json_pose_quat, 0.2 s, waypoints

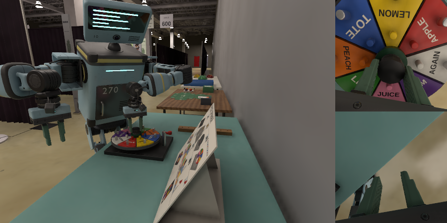R 419 -393 169, 0 0 -100, 13 -99 0, 32. L 344 -31 97, -1 0 -100, -30 -95 0, 40. Base. Camera 1121 -467 433, -74 62 -27, 64 77 0
{"right": {"position": [0.419, -0.393, 0.169], "rotation": [0.000, 0.998, 0.064, 0.002], "gripper": 0.032}, "left": {"position": [0.344, -0.031, 0.097], "rotation": [0.001, 0.989, -0.150, -0.004], "gripper": 0.040}, "base": [0.000, 0.000, 0.000]}

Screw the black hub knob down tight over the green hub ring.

{"left": {"rotation": [0.001, 0.989, -0.146, -0.004], "gripper": 0.054}}
